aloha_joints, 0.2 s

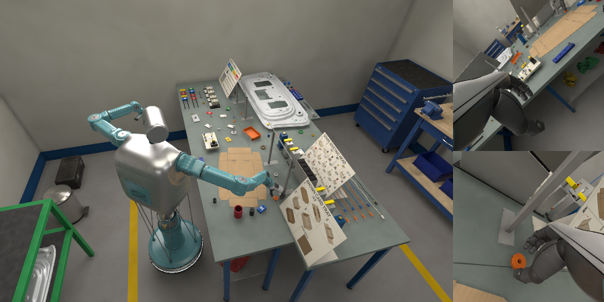R joints 29 76 -50 72 42 -57 93, 375 -695 31, 0 -1 -100, 19 -98 1, 44, tips 15 17 125, 24 76 125, 6 77 125. L joints 92 85 -86 115 106 -57 -27, 411 335 246, 1 -1 -100, -62 78 -1, 56, tips 15 -12 124, 24 -82 125, 7 -83 125. Torso joints 382. Base. Camera -728 -860 1466, 65 33 -69, 45 -89 0
[1.610, 1.487, -1.504, 1.999, 1.856, -1.001, -0.464, 0.58, 0.015, -0.012, 0.124, 0.024, -0.082, 0.125, 0.007, -0.083, 0.125, 0.500, 1.333, -0.876, 1.255, 0.726, -0.997, 1.624, 0.46, 0.015, 0.017, 0.125, 0.024, 0.076, 0.125, 0.006, 0.077, 0.125, 0.382, 0.000, 0.000, 0.000]

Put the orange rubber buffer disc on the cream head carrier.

[1.610, 1.488, -1.504, 1.999, 1.856, -1.001, -0.464, 0.58, 0.015, -0.011, 0.124, 0.024, -0.082, 0.125, 0.007, -0.083, 0.125, 0.489, 1.298, -0.882, 1.217, 0.698, -0.973, 1.638, 0.33, 0.015, 0.023, 0.125, 0.023, 0.071, 0.125, 0.006, 0.069, 0.125, 0.382, 0.000, 0.000, 0.000]
